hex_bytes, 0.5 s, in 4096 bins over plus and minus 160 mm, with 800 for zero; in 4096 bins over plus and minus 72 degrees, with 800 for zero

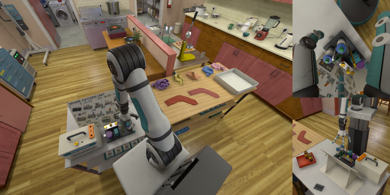R -157 823 427, 0 100 0, -95 0 -30, 150, tips 0 -80 147, 112 -37 130, 49 68 147, -50 68 147, -111 -36 131. Base. Camera 1018, 0 77 64, 100 0 0

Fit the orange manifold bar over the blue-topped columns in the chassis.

7D8AF66A57FE7FC7DF42380086680480080080077F74A80487D756804800800800800800800
